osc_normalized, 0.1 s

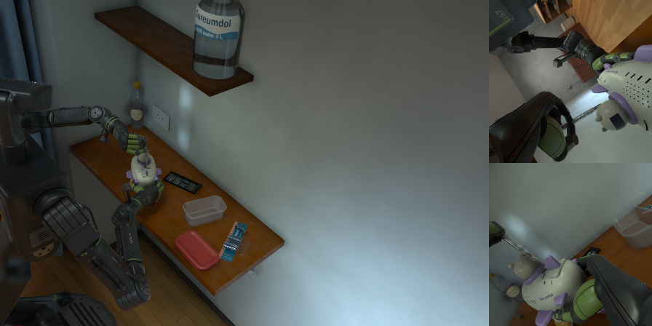R 463 20 81, 44 88 -20, 89 -45 -1, 73, tips 15 3 125, 21 93 125, 4 90 125, -12 85 121, -28 104 102. L 477 22 243, 73 -67 -14, 68 73 6, 0, tips 18 -37 106, 19 -54 107, 7 -46 61, -10 -44 55, -22 -43 50. Base. Camera -292 -1062 1271, 61 49 -62, 71 -70 14

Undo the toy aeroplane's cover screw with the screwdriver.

[0.000, 0.000, 0.000, 0.000, 0.000, 0.000, -0.22, 0.000, 0.000, 0.000, 0.000, 0.000, 0.000, 0.000, 0.000, 0.000, 0.000, 0.000, 0.000, 0.000, 0.000, 0.000, -0.001, -0.002, -0.001, 0.000, 0.000, 0.000, 0.99, 0.000, 0.000, 0.000, 0.000, 0.000, 0.000, 0.000, 0.000, 0.000, 0.000, 0.000, 0.000, 0.000, 0.000, 0.000, 0.000, 0.000, 0.000]
